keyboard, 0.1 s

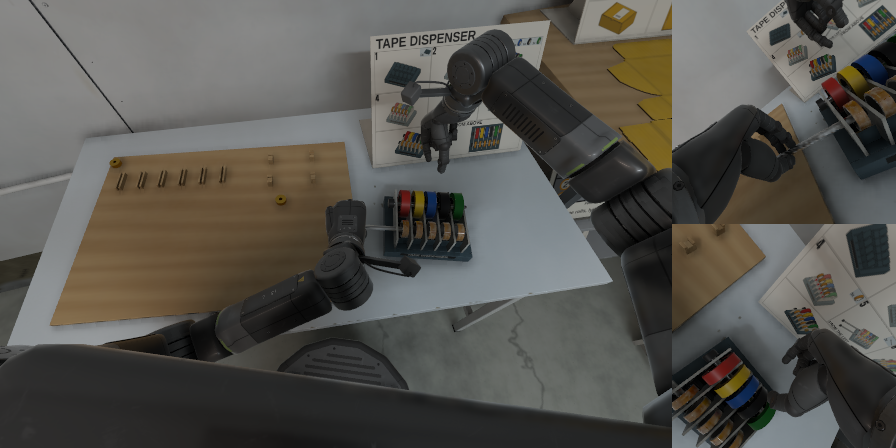R 210 486 437, 15 90 -42, -18 44 88, 29, tips 15 17 124, 15 78 126, 6 44 74, -10 40 66, -21 39 59. L 39 559 321, 6 92 38, -2 39 -92, 5, tips 15 -35 124, 25 -54 126, 6 -56 125, -10 -43 56, -22 -41 51. Base. Head 7 58. Camera 622, 0 87 50, 100 1 0

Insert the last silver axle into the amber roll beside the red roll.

L> d9 s1 x5
